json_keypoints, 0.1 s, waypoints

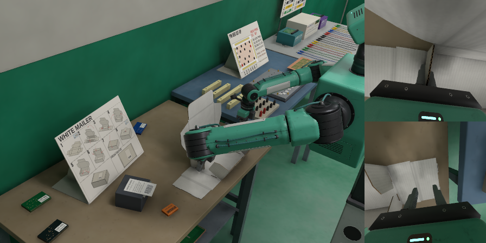R 539 -243 72, 1 0 -100, 2 -100 0, 40. L 557 119 17, 19 0 -98, 1 -100 0, 3. Base. Camera -146 1413 1152, 46 -72 -52, -81 -58 9
{"right": {"points": [537.2, -242.9, 192.1, 538.2, -213.0, 72.1, 539.3, -273.1, 72.1]}, "left": {"points": [534.4, 119.1, 134.4, 557.3, 107.5, 16.7, 557.0, 130.1, 16.6]}, "base": [0.0, 0.0, 0.000]}

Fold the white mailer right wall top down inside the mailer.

{"right": {"points": [544.5, -289.3, 158.2, 543.9, -260.6, 38.1, 545.0, -318.2, 38.2]}, "left": {"points": [535.5, 120.6, 125.0, 557.6, 107.8, 7.2, 557.6, 131.3, 7.0]}, "base": [0.0, -0.1, -0.001]}
